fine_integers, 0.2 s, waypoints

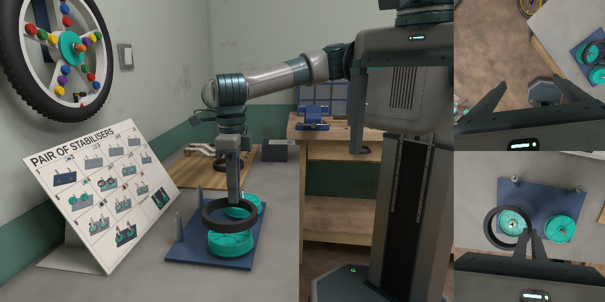R 626 -59 116, -1 -1 -100, -70 -72 1, 11. L 563 301 304, 0 0 -100, 26 -97 0, 128. Base. Camera 978 519 442, -48 -83 -29, -86 51 -4
62649,-5909,11579,29039,-11749,-45,1146,56265,30114,30355,-31132,-4079,-26,12800,0,0,0

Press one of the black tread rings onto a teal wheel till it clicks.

62666,-5961,9587,29082,-11759,-18,0,56257,30097,30369,-31139,-4078,-25,12800,-1,-3,-1
